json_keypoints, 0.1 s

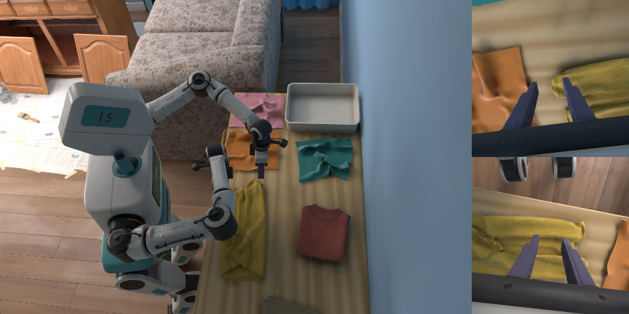R 358 47 102, 0 0 -100, 21 98 0, 42. L 511 139 87, -7 1 -100, -14 -99 0, 46. Base. Camera 456 -845 1493, -2 61 -79, 99 -11 -11
{"right": {"points": [358.2, 47.8, 222.2, 351.9, 17.3, 102.3, 364.9, 77.5, 102.1]}, "left": {"points": [520.0, 137.5, 206.3, 506.5, 106.1, 86.5, 516.0, 171.7, 86.6]}, "base": [0.0, 0.0, 0.000]}

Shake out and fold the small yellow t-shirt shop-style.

{"right": {"points": [358.3, 60.0, 220.2, 353.1, 28.6, 100.4, 365.5, 89.0, 100.0]}, "left": {"points": [517.2, 136.0, 205.3, 503.7, 104.6, 85.5, 513.2, 170.2, 85.6]}}
